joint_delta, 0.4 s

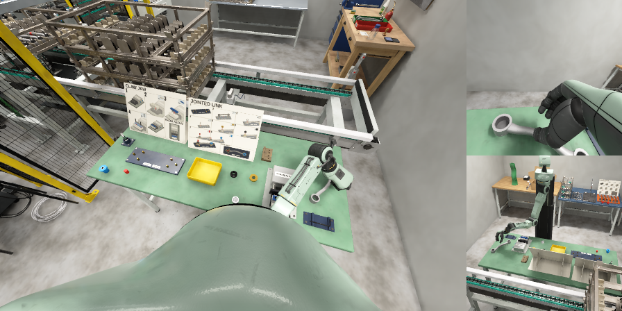R joints 32 22 91 -39 -93 92, 532 -437 951, 30 -22 -93, -59 -81 0, 31, tips 20 31 149, 31 81 150, 8 81 150, -13 49 80. Torso joints 704. Base. Camera 101 10 1674, 57 8 -82, 14 -99 0

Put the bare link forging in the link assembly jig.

R502487453501548535501t500500500i500500500m500501500r500500500
